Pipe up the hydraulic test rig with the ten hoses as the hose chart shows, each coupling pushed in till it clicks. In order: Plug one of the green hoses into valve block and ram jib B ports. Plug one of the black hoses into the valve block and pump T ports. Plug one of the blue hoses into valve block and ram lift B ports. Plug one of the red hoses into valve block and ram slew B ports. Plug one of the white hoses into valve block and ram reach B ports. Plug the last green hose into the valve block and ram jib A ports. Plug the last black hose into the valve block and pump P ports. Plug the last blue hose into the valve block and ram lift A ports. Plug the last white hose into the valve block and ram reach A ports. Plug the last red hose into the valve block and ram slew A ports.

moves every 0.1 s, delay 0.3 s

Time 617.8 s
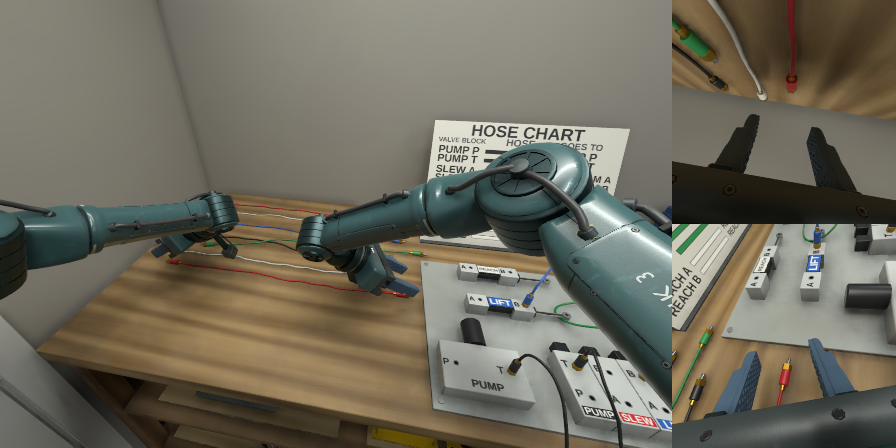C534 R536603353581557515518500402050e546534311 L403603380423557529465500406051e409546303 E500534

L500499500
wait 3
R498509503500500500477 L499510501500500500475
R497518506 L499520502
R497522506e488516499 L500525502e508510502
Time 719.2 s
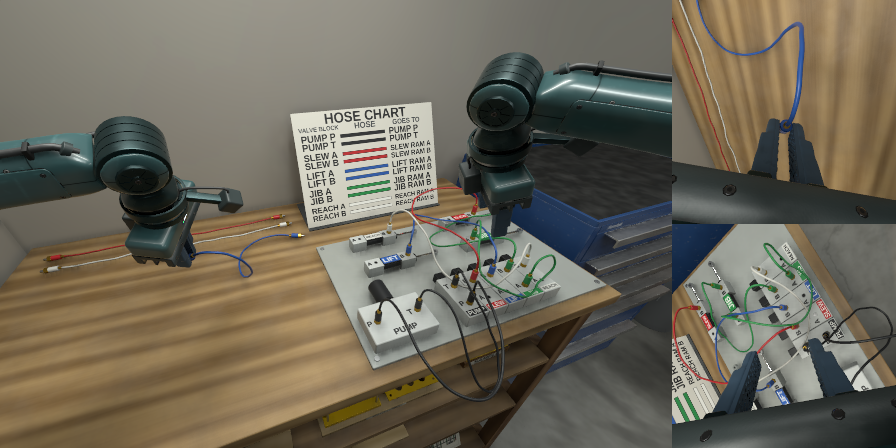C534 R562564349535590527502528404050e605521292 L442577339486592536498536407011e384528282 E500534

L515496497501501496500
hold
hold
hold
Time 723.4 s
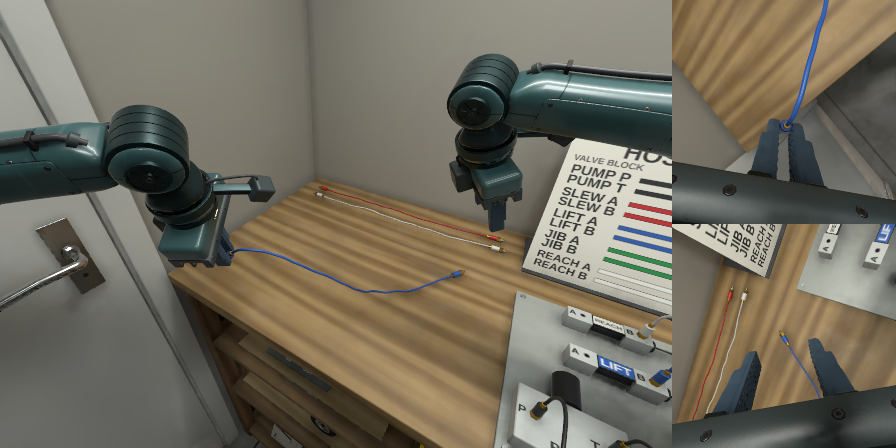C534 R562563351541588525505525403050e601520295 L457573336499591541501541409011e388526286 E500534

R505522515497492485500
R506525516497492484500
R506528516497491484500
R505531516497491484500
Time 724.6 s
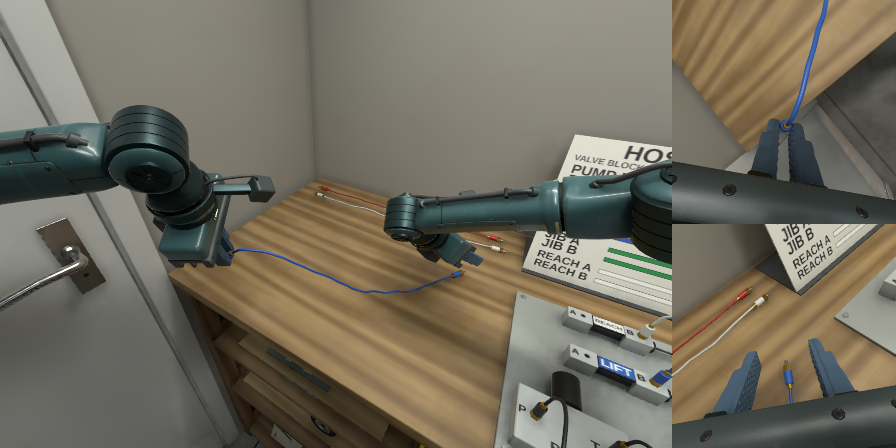C534 R567599368575558533541500409050e580537308 L457573336499591541501541409011e388526286 E500534

hold
R500501500500500500474
R499508502
R498517504
R498520503501500500500
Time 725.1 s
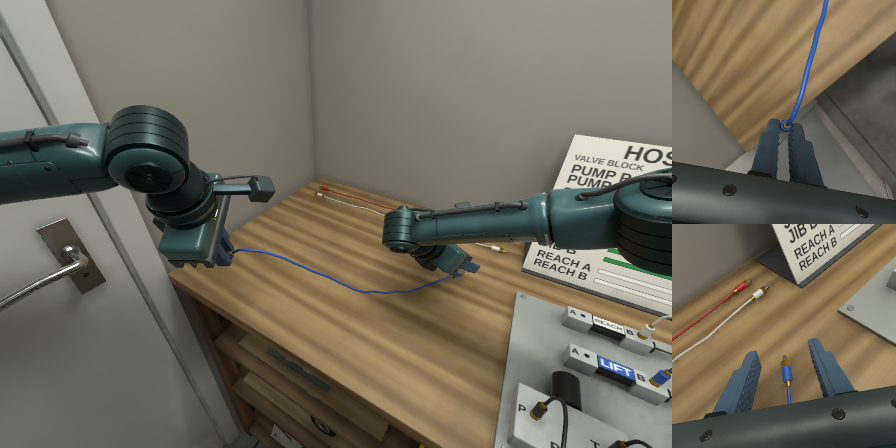C534 R567602368574558534541500409050e580538308 L457573336499591541501541409011e388526286 E500534

R499520501
R499517500
R500513500
R500506500
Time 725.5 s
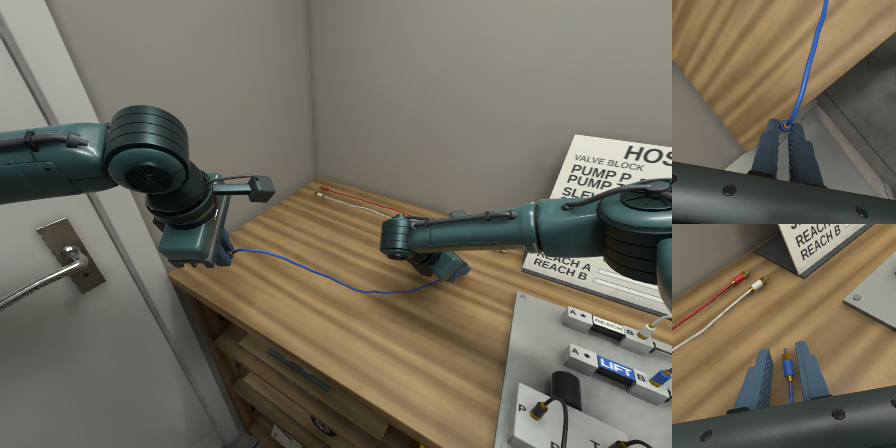C534 R567608369575557534541500409024e578542309 L457573336499591541501541409011e388526286 E500534

hold
hold
hold
R500501500499499500476
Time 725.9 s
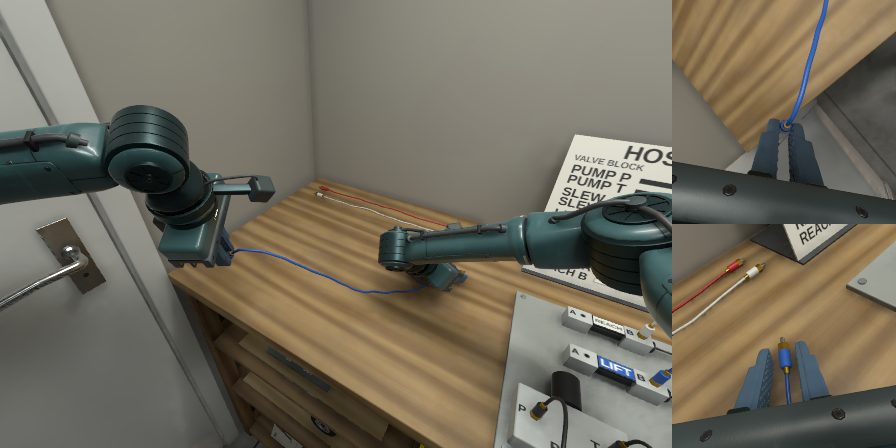C534 R567613369575557534541501409024e577545310 L457573336499591541501541409011e388526286 E500534

hold
R500501500500500500500
hold
R500499499
R497488497500501502500 L503499503499500499500
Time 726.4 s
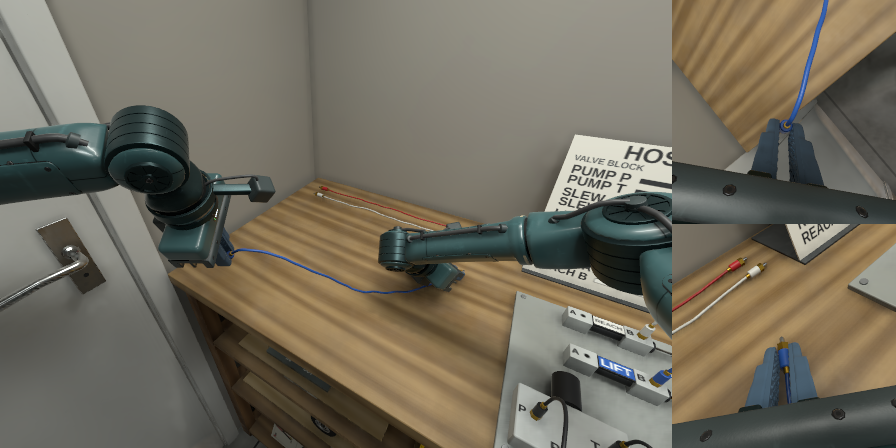C534 R566613369574557535542500409011e577545310 L457573336499591541501541409011e388526286 E500534

R493475496501503504500e504482499 L505497506499500497500e502500502
R491465493503506507500 L507495509498500496500
R490460491504509511500 L509495511497500495500
R492462491505510513500 L510495512497500494500
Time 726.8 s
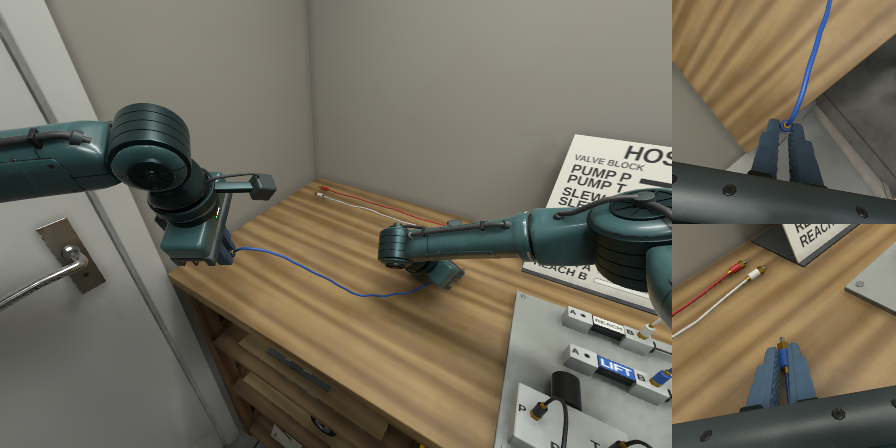C534 R565609368574558534541502409010e577544309 L458573337500592540501540408011e388526286 E500534

R494467491505510514500 L510495511498500494500
R495472491505510514500 L510495511498499495500
R495473491505511514500 L510495512497499495500
R496475492505511514500e513487492 L510495512497500494500
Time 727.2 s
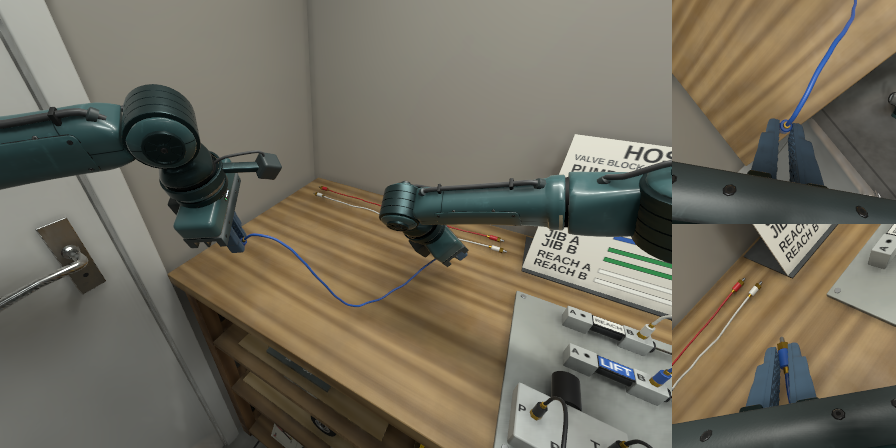C534 R561592364566570529526515405010e584533307 L462570342509593536505536407011e391526289 E500534

R496476492505510513500 L510495512498500494500
R496477492505510513500 L510494511498500495500
R497479493505510514500 L510495511497500495500
R497479493505510514500 L510495512497500494500
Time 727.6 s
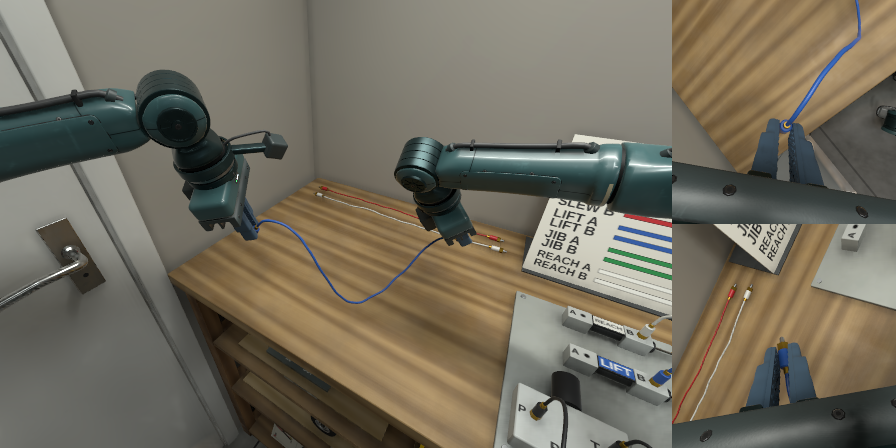C534 R560582361555579526509525404010e589529304 L466568347515593532508532405011e393527291 E500534

R497479493505510514500 L510494512498499494500
R497479493505511514500 L510494511498499495500
R497480493504510513500 L509495511498500495500
R498484495503508511500 L508496509498500496500
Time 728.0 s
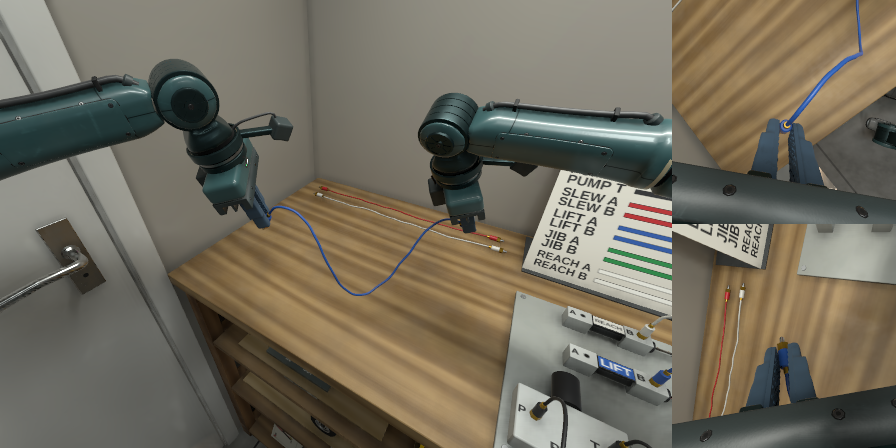C534 R558571357540588525485533407010e597526299 L471566353524593528511526404011e397528294 E500534

R499489497503506508500 L505497507498500497500
R499494498 L503498504499500498500
hold
R500500500500500500500
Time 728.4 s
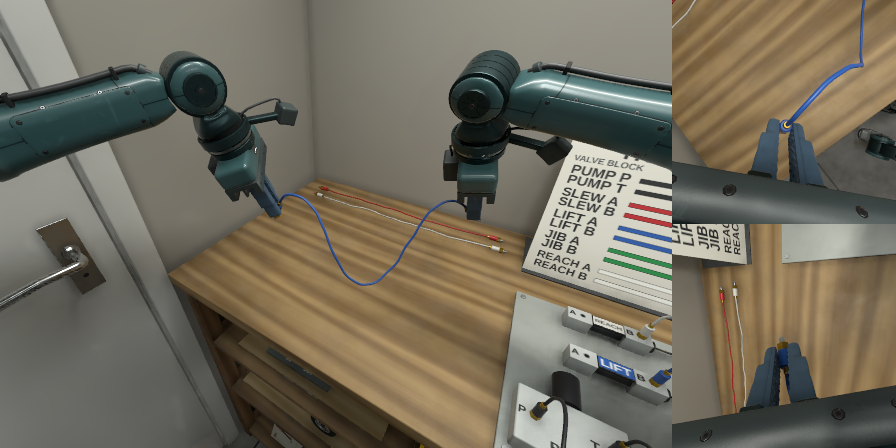C534 R557564354528593526468534411010e601525296 L474564357529592525512523403011e401528297 E500534

hold
hold
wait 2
R500501500
hold
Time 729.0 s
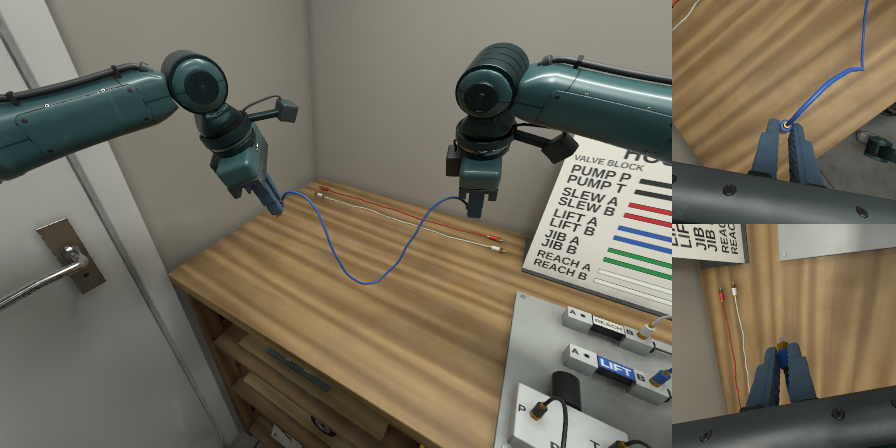C534 R557563354527593526467534412010e602525296 L475564357530592525513522403011e401529297 E500534

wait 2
B499500497
B497499489
L501500499 B494498477
B491497465
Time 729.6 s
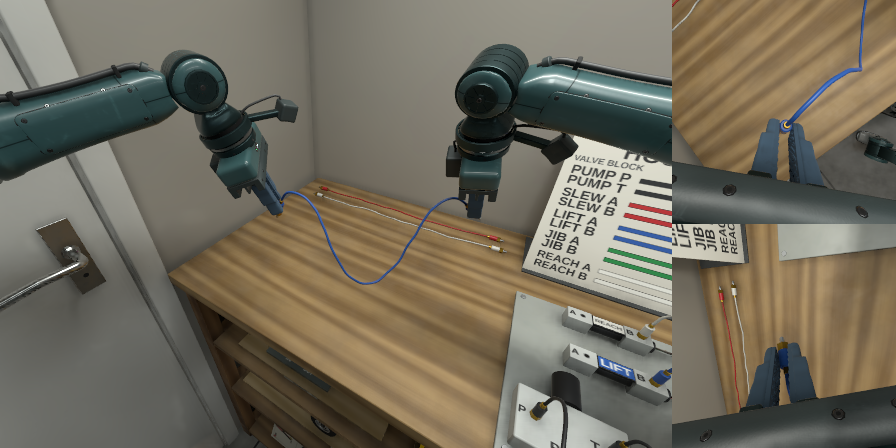C534 R557564354527593526467534412010e602525296 L475564357530592525513522403011e401528297 E500534

B488496454
B485495444
B483495437
B482494431
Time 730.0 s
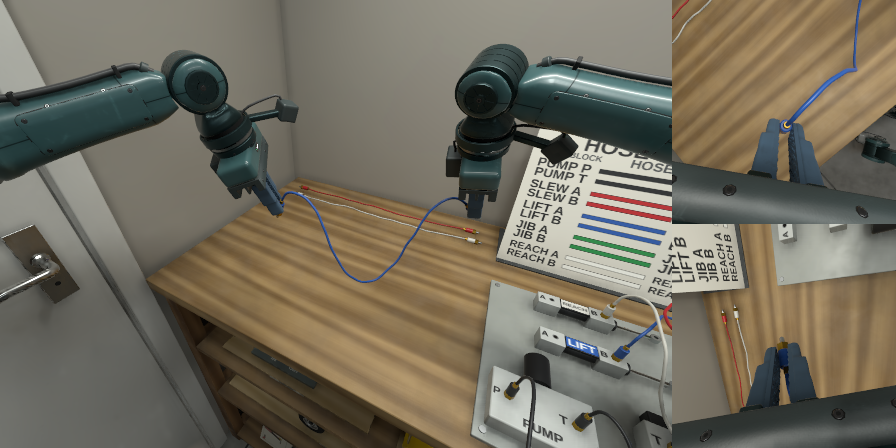C534 R557564354527593526467534412010e602525296 L475564357530592525512522403011e401528297 E500534

B481494426
B480494424
B480494424
B481494426
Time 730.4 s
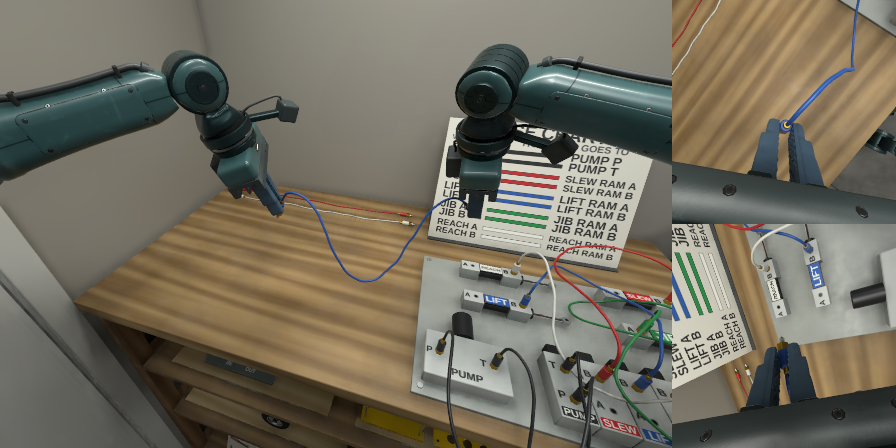C534 R557564354527593526467534412010e602525295 L475564357530592525512522403011e401528297 E500534

B482495430
B483495436
B485495443
B487496452
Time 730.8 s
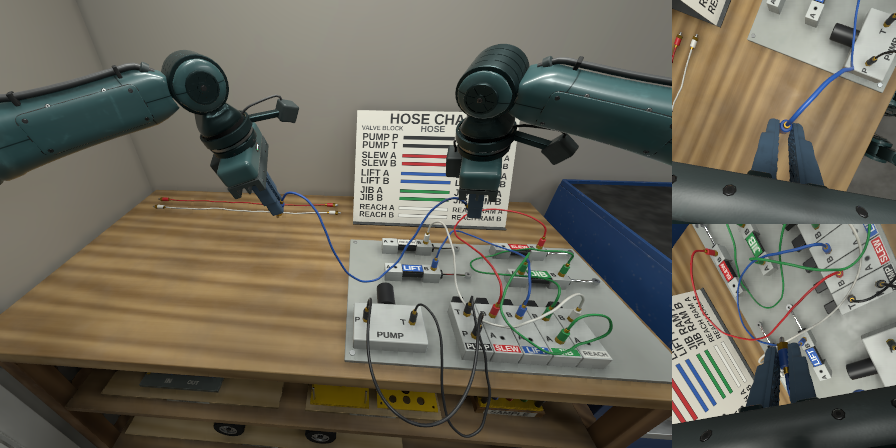C534 R557564354527593526467534412010e601525296 L475564357530592525512522403011e401528297 E500534

B490497462
B493498473
B496498485
hold
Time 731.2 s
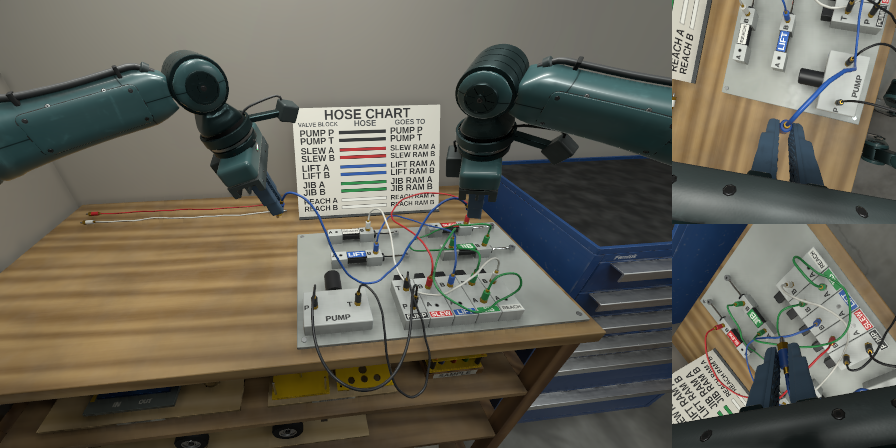C534 R557564354527593526467534412010e601525296 L475564357530592525512522403011e401528297 E500534

hold
hold
hold
hold
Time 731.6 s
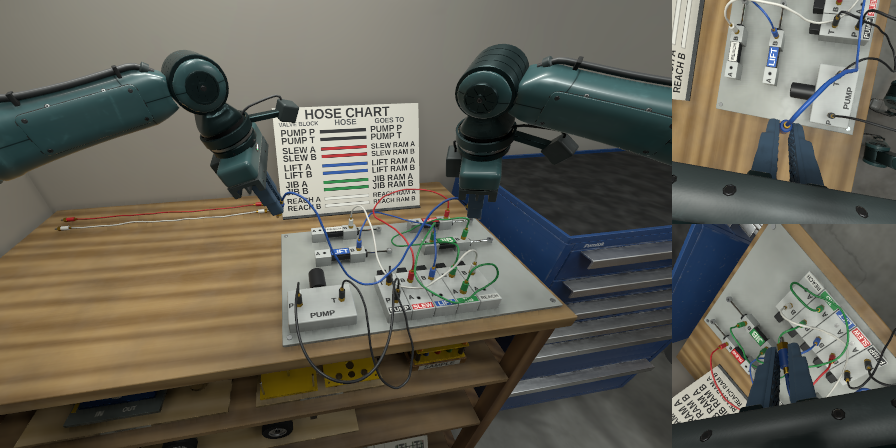C534 R557564354527593526467534412010e602525296 L475564357530592525513523403011e401528297 E500534

hold
R499502498501503504500 L503502504499500498500
R497504496503505507500 L506504508498500496500
R496506495504507511500 L509507512497500494500
R496506494505509513500 L511509515496499493500
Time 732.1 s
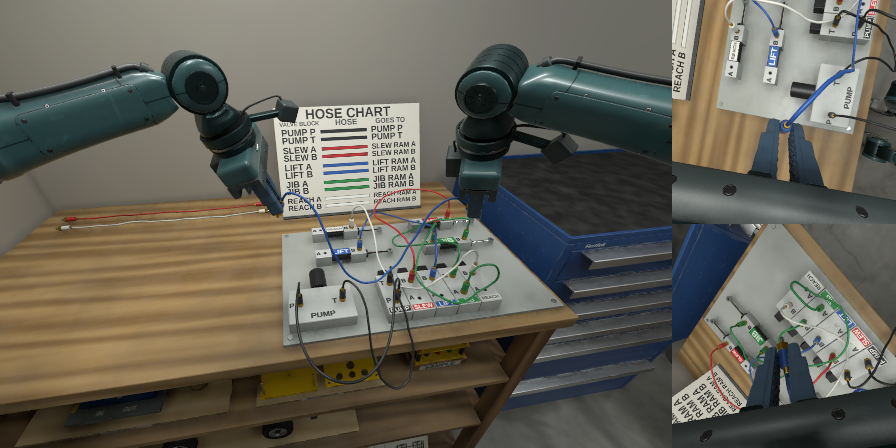C534 R557564354527593526467534412010e602525296 L475564357530592525513522403011e401529297 E500534

R496507493505510514500 L512510516496499492500
R496508493505510514500 L511511515497499492500
R495509494505510514500 L511513515497500493500
R495510494505510514500 L511514515496500493500
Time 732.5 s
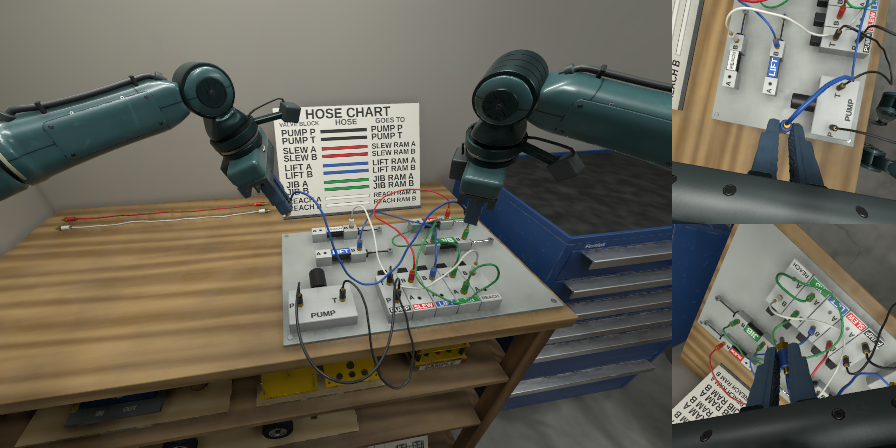C534 R555566352514594530451533419010e608529291 L479567363538590520515516402011e405533301 E500534

R496510494505510514500 L511516514496499493500
R496510493505510514500 L509517513497499493500
R496512493505510514500 L508518512498500494500
R496514494505510514500 L508520511498500495500
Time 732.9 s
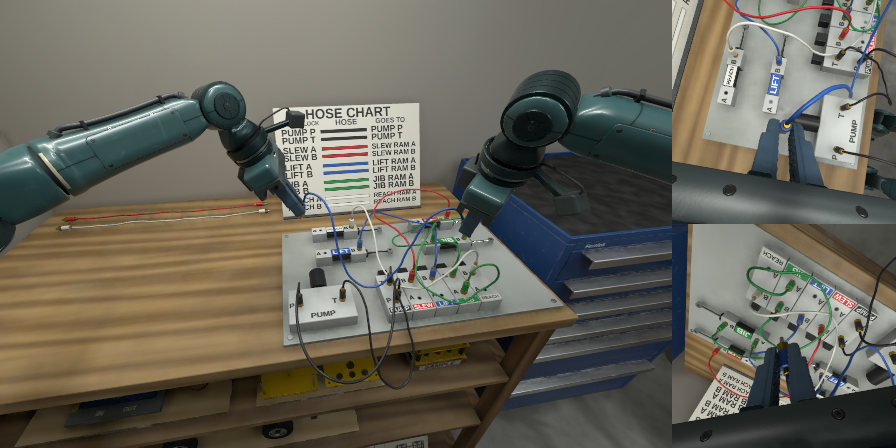C534 R553571349499593536433526431010e615534286 L484573369548586515517508402011e411539304 E500534

R497517495505509514500 L507522509498500496500
R497520495505509514500 L505522507498500496500e508510503
R497528494505510513500e512511482 L503522505499499497500
R497534494505509512500 L502523503499499498500
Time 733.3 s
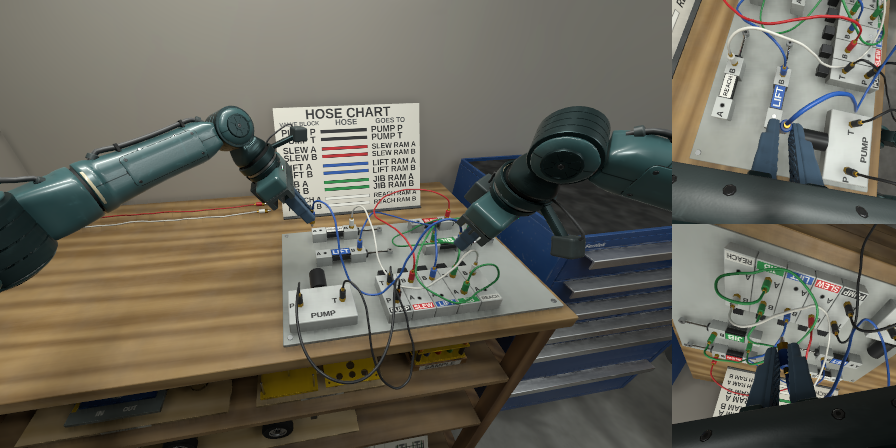C534 R552575346487589543420516442010e620539280 L487580374555583512517503402011e415544306 E500534

R497532495504506509500 L501519502
R499526497 L501513501
R500514499 L500506500
R500504500500500500500 L500503500
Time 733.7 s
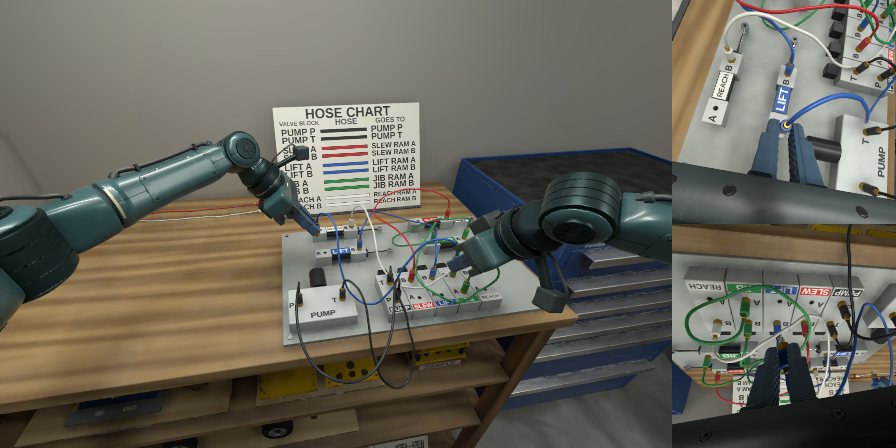C534 R550589344476581553410502456010e626546271 L489591377559580511518500402011e417550306 E500534

R500501500
L500500500
R500501501 L501500500
R500506503 L504505501
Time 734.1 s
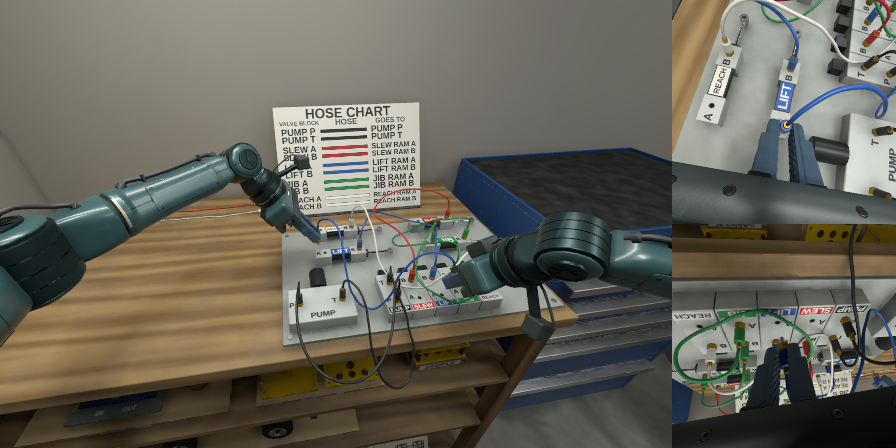C534 R550594343474580554410500457010e626547271 L489594377559580511518500402011e418551306 E500534

R500511506 L508510503
R500512506 L508512503
R500511504 L505510502
R500509502 L503508501
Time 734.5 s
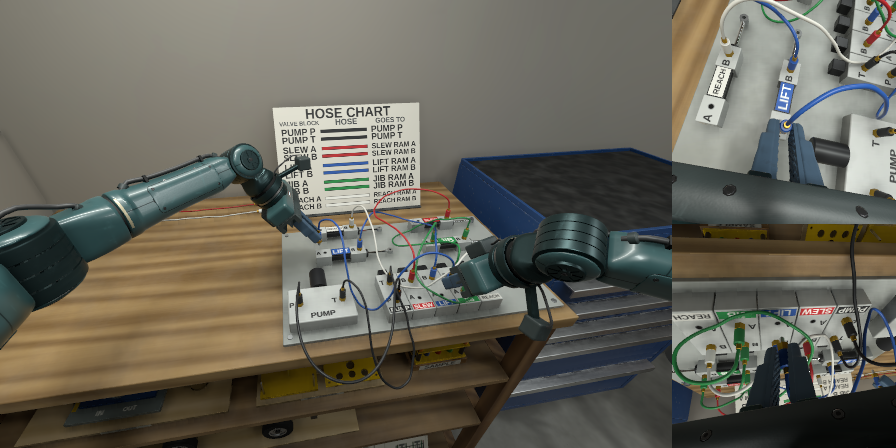C534 R550596344475580554410500457010e625548272 L490595377559580511518500402011e420552307 E500534

R500506501 L501506501
R500505500 L500505500
R500505499 L500505500
R501504499
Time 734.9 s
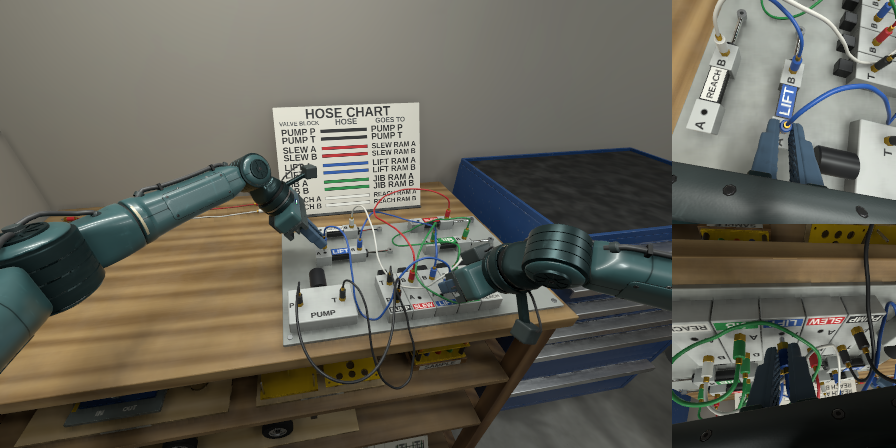C534 R550600346474580554410500457010e625550273 L492599378559580511518500402011e422554307 E500534

hold
hold
R501507500 L499507500
R501512499 L499511500
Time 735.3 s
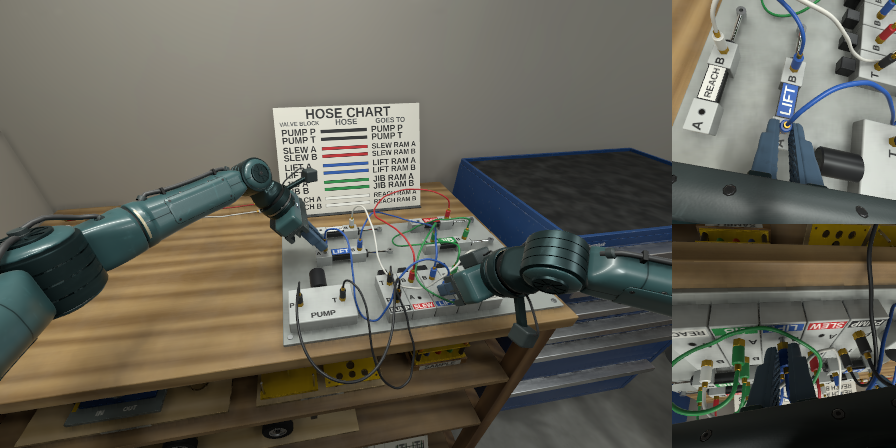C534 R550601346474580555410500457010e625550273 L492600378559580511518500402011e422555307 E500534

R501515499 L500515500
R501518499 L500518500
R501518500 L500517500
L500516500
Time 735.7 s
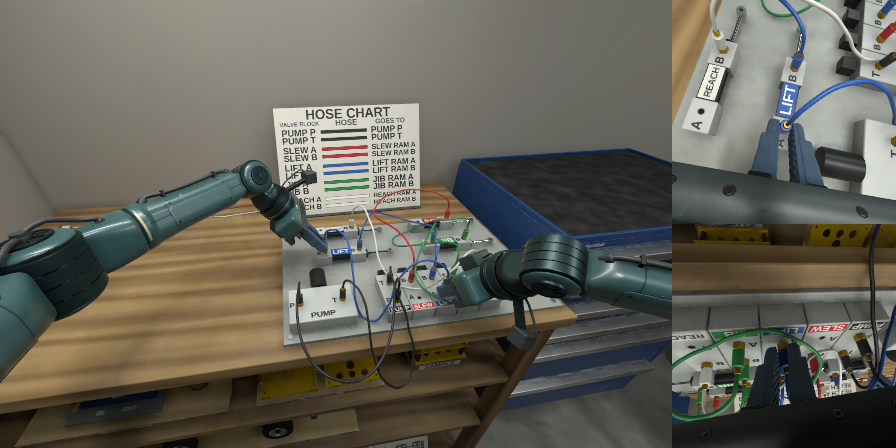C534 R550602347474579556410501457010e625551273 L492601379560579512518501402011e422555308 E500534

hold
R501513499 L499512500
R501507499 L499505500
R501500499 L499499500
R501499499 L499498500
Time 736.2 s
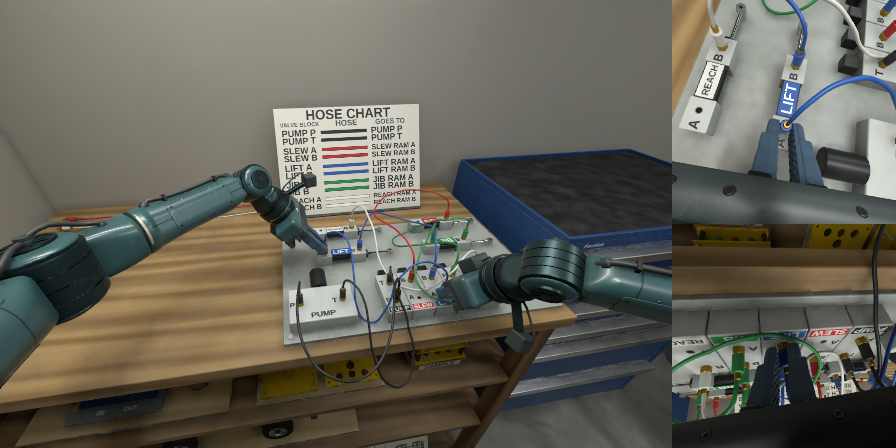C533 R550603347474578556410501457010e625551273 L493603379560579512518501402011e422557308 E500534

L499497500
hold
hold
R501499500 L500499500
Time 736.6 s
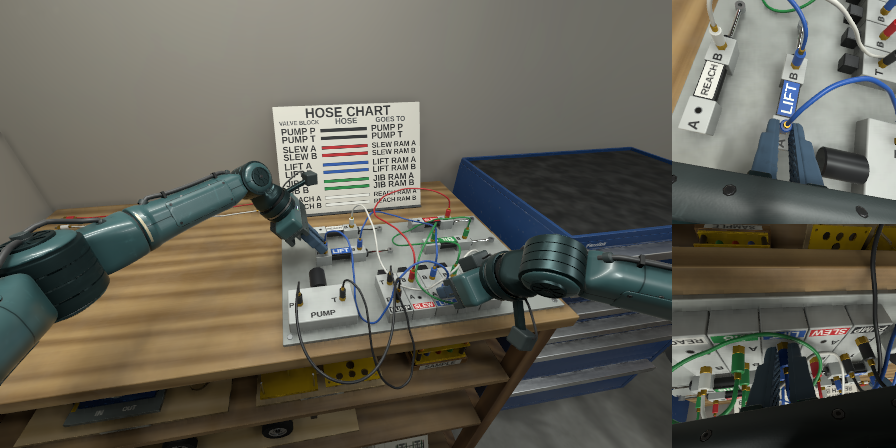C534 R549603346474580554410500457010e624551272 L492602378559580511518500402011e422556307 E500534

R501500500500500500512 L500500500500500500511
hold
hold
hold
R500499499 L499499500
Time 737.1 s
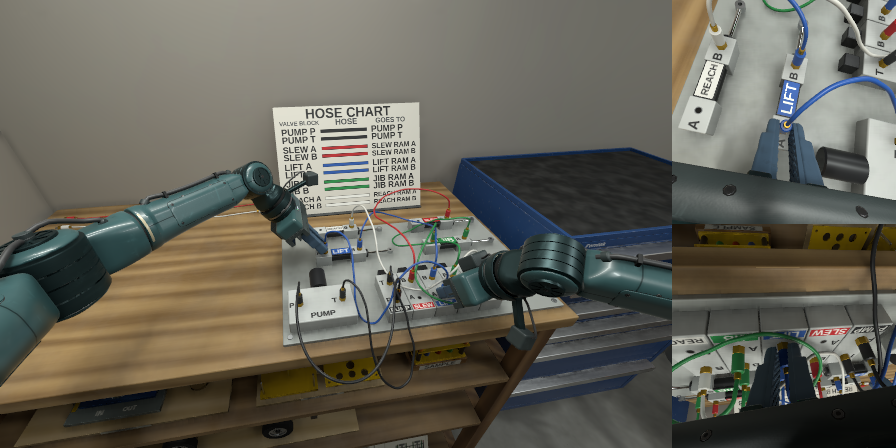C534 R550603346474580554410500457015e624551273 L492602378559580511518500402018e422556307 E500534

R502490494 L494491499
R506478488 L488481498e487487498
R507466483 L483471497
R508459483500499500528 L481465496500500500528
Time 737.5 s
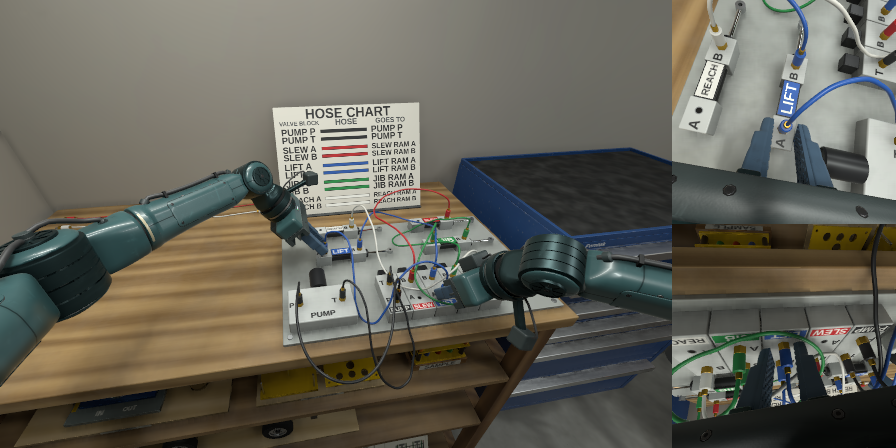C534 R550603345474580554410500457022e625550271 L492602378559580510518500402022e421555307 E500534

R505460488500496497500 L479464496500501502500
R502466493500492493500e501486500 L477466496499501504500
R499475498500489491500 L470473495499501506500
R498483501500488490500 L463482492499501509500
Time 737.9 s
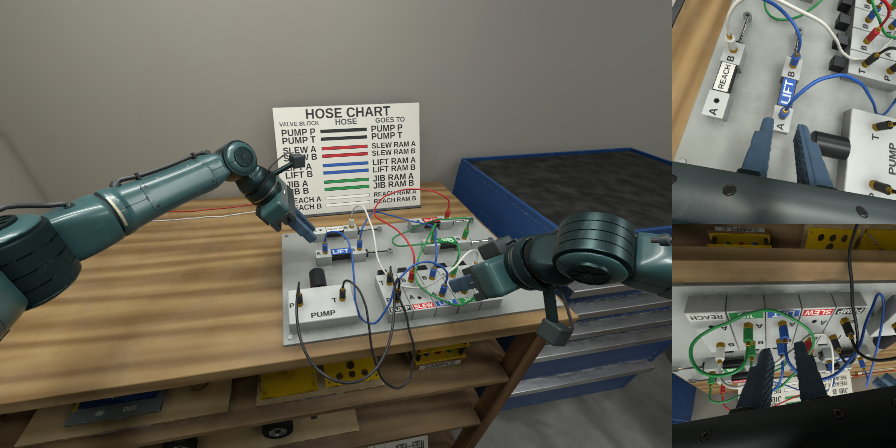C534 R553587339474580554410501456030e629545265 L484589377558580511518500402027e414548305 E500534

R498488502499487489500 L458487491499501511500
R498489502500487488500 L456488491499501512500
R498490502500487489500 L456490491499501512500
R498491503500487489500 L456490491499501512500e486484491
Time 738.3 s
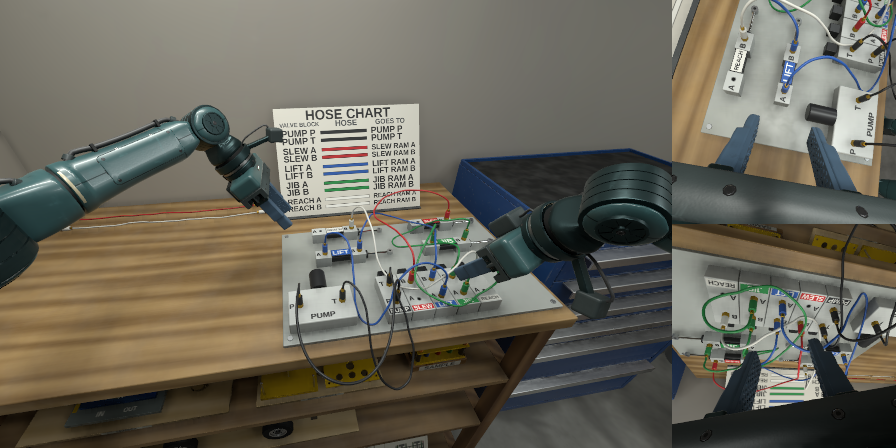C534 R553579338476583551418511444050e628542268 L473579374551585510517501401050e409543303 E500534

R498491503500486489500e493491511 L456491492498501512500
R497492503500486489500 L456491491498501512500
R498492503500487489500 L456491491499501512500
R498493503500487489500 L456492491499501512500
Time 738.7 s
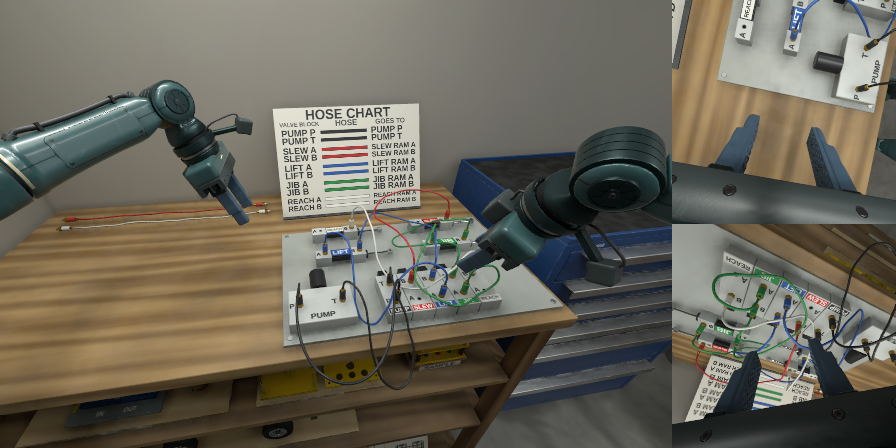C534 R552574339481587546434524428050e625539273 L453574370535593508515503401050e402536299 E500534

R498492503500487489500 L456491491499501512500
R498493503500487489500 L456492491499502512500
R497493504500487489500 L455492491499501513500e490490490
R497493504501487489500 L455492491498501513500e491489489
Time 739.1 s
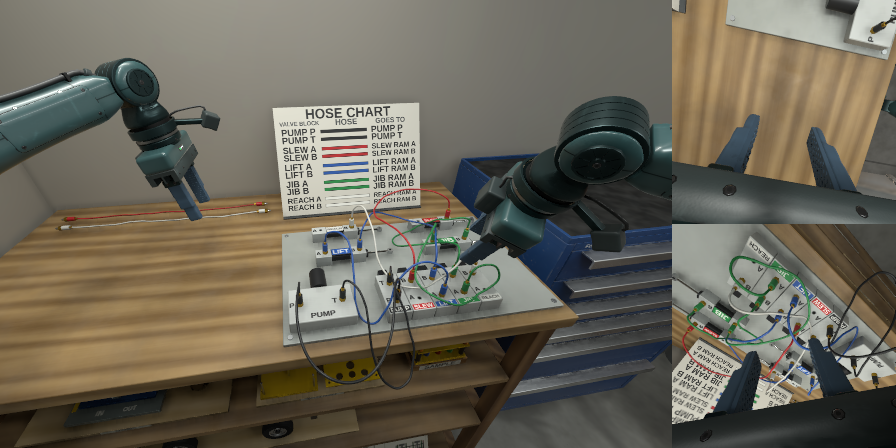C534 R551569340488590543458534416050e621535279 L431570365516599505513503401050e395531293 E500534

R498493504501487489500 L455491491498501512500
R499493504500487489500 L456492491499501512500
R498494503500490491500 L465494493499501510500
R498497502500493494500 L475496495499501507500
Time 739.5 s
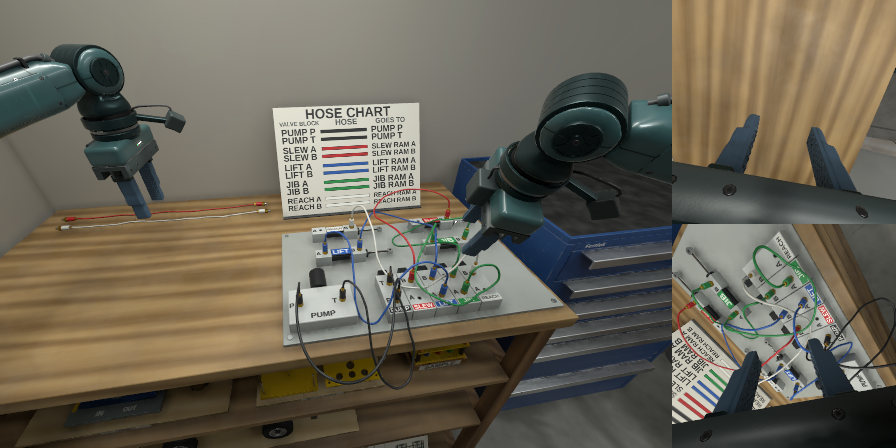C534 R550567341494591541479539410050e618532282 L414566362499600504511504401050e392528290 E500534

R500499501500496497500 L487498498500500504500
hold
hold
hold
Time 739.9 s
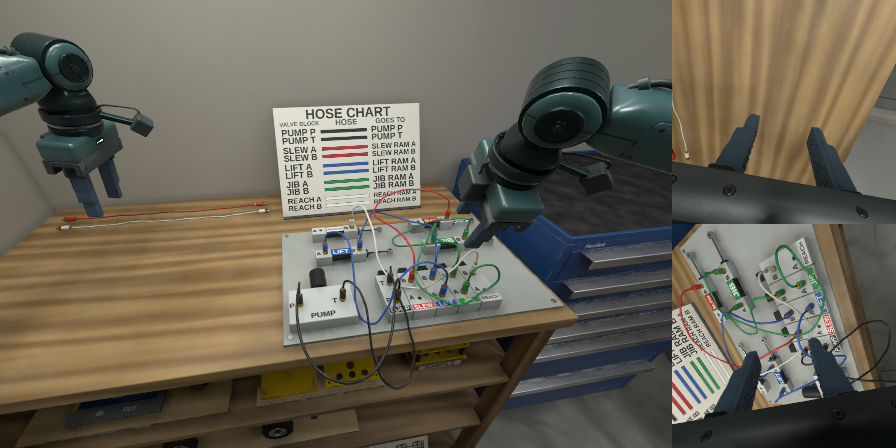C534 R550564343499591541499541409050e615530285 L399564359485599502509503400050e389527286 E500534

hold
B500503498
B501507494
B501512489
B501517485
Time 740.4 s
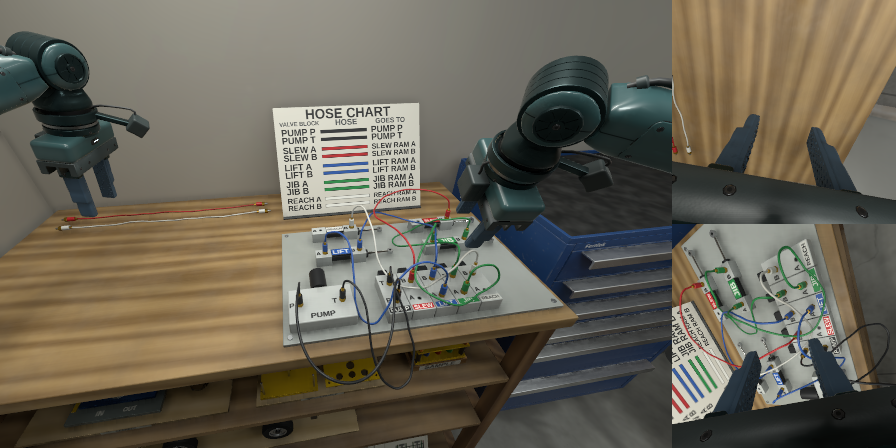C534 R550564343500591541501541409050e615530285 L397564358484599502509504401050e388526286 E500534

B501522481
B502526477
B502530474
B503532472
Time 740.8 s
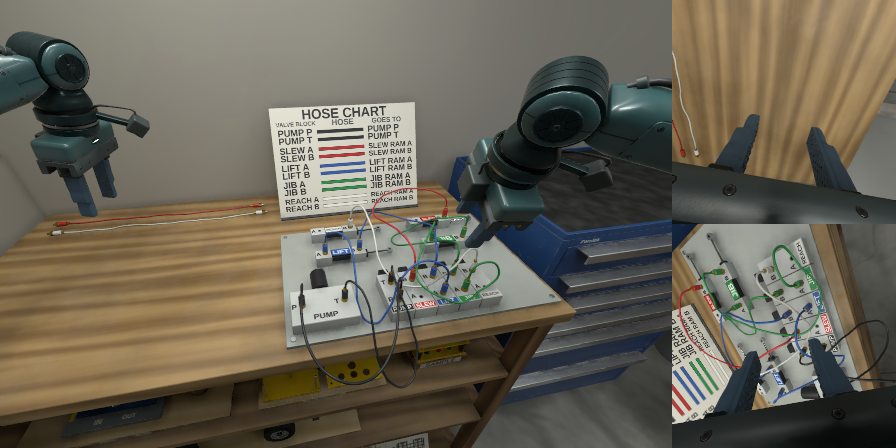C534 R550564343499591541501541409050e614530285 L397563358484599502509504401050e388526286 E500534

B503534471
B503536469
B503536468
B503536468
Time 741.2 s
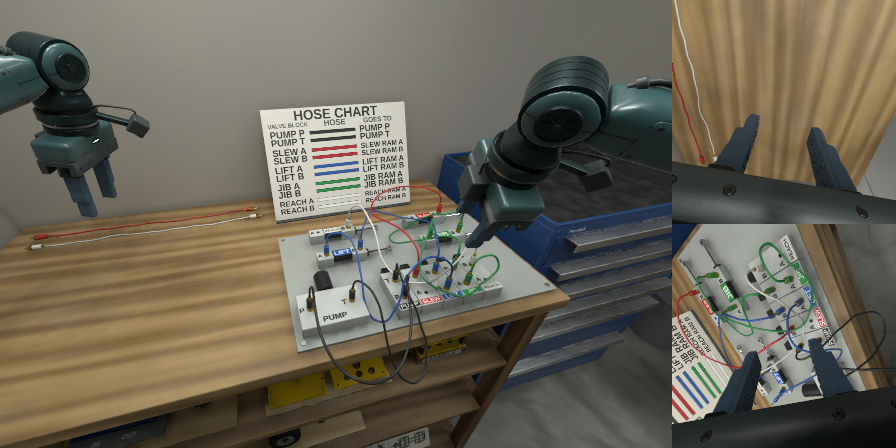C534 R550564343500591541501541409050e616530287 L397564358484599502509504401050e389526285 E500534

B503536468
B503534470
B503532472
B502529474
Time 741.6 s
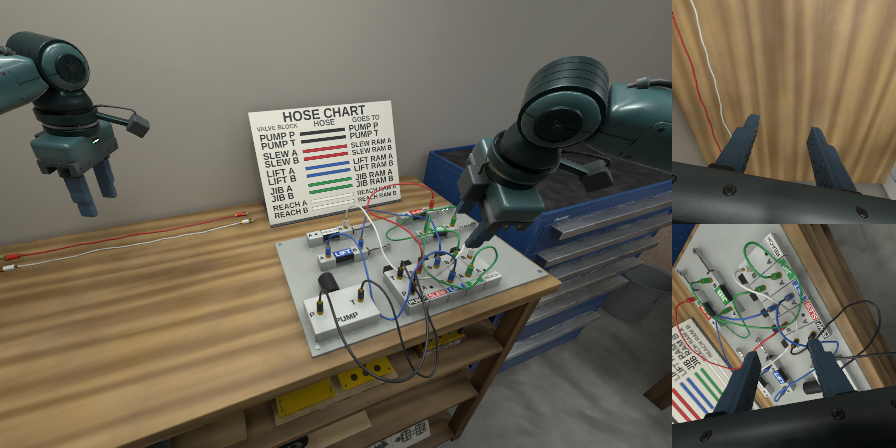C534 R550564343500591541501541409050e615530285 L397564358484599502509504401050e388526286 E500534

B502526477
B501522481
B501517485
B501512489
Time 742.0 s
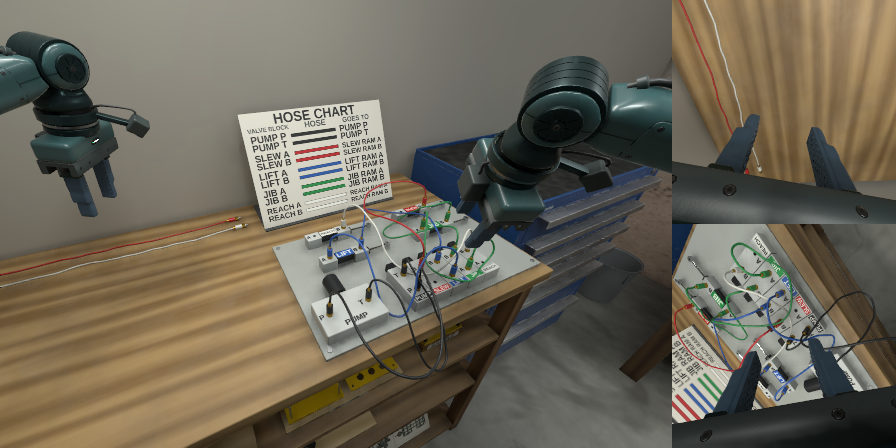C534 R550564343500591541501541409050e615530285 L397564358484599502509504401050e388526286 E500534

B501507493
hold
hold
L498500499500500501500
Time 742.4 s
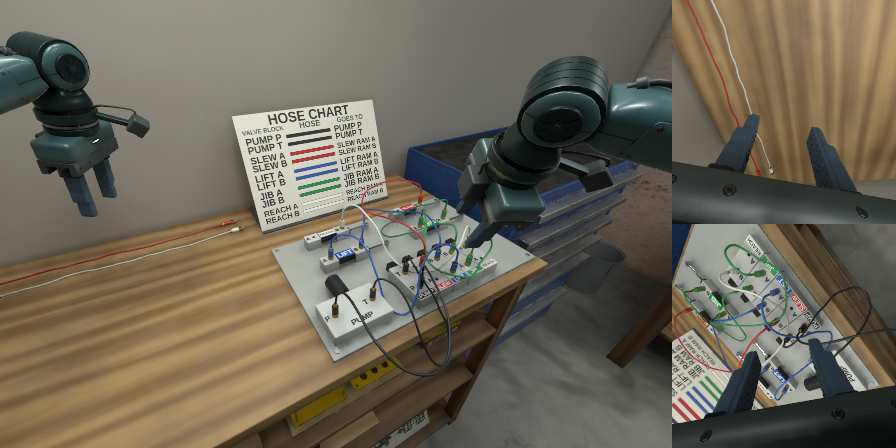C534 R550564343500591541501541409050e615530286 L398564358484599502509504401050e389526286 E500534

L487504497500500504500
L473508495499501507500
L460512493499501510500
L452514491499501513500
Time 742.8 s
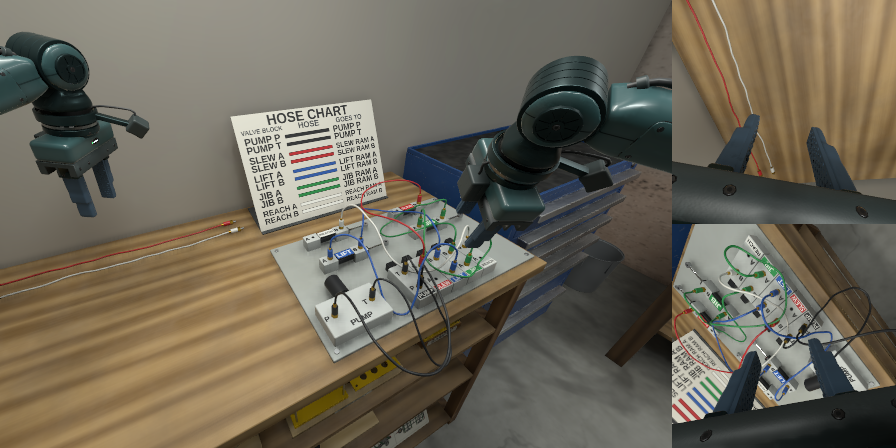C534 R550564343500591541501541409050e614530285 L395564358481598502509504401050e387527285 E500534

L449516490499502514500
L449516490499502514500e488504487
L449516490498501514500
L449516490499501514500
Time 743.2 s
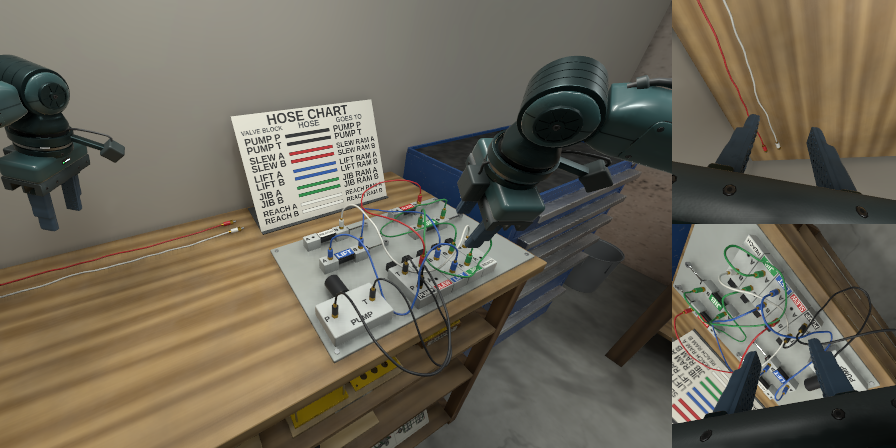C534 R550564343500591541501541409050e615530285 L376570354464593501506504400050e382530280 E500534

L449518490499501514500
L450517490499501514500
L451518490499502514500
L452520490499502514500
